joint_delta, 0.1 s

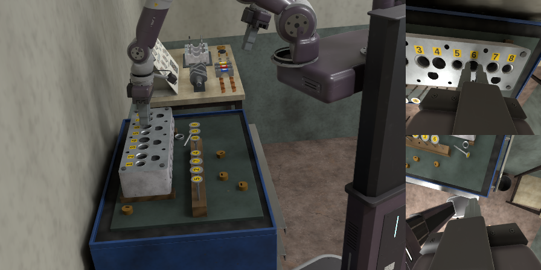R joints -43 21 18 103 40 26 -79, 344 160 272, 2 40 -92, 100 -4 0, 0. L joints 56 50 7 96 0 23 2, 313 562 138, 5 7 -100, 85 -53 0, 15. Torso joints 959. Base. Camera -854 950 736, 78 -39 -48, -48 -87 -8

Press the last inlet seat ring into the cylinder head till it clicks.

R500501500499500500500500 L501527488464501559498490 B500500500
